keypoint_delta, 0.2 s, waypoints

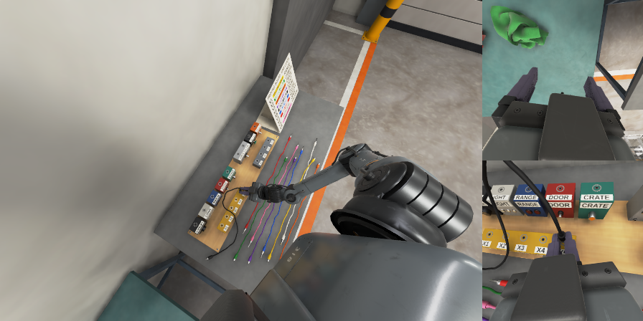R 7 897 172, -76 62 19, 24 0 97, 13. L -447 753 -495, 0 100 0, 71 0 71, 94. Base. Head -45 68. Camera 976, 0 93 37, 100 0 0

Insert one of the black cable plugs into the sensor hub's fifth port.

R500507500503500512497500488 L500500500 B500500500
